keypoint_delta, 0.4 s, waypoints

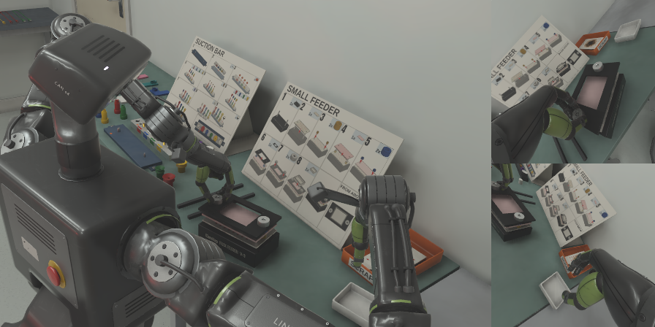R 243 597 717, 0 100 1, 29 -1 96, 40, tips 15 19 124, 24 74 125, 6 74 125, -10 40 66, -21 40 59. L -41 657 978, 5 100 2, -97 5 -23, 12, tips 32 -34 122, 24 -67 125, 5 -56 123, -10 -43 56, -22 -42 51. Base. Camera 1563, 2 50 87, 100 -5 0

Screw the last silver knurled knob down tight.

R501500499501501505498501496t500500500m500499500r500500500l500500500 L502492498495500498509499501t500504500i499495500m500496500r500500500l500500500 B500500500
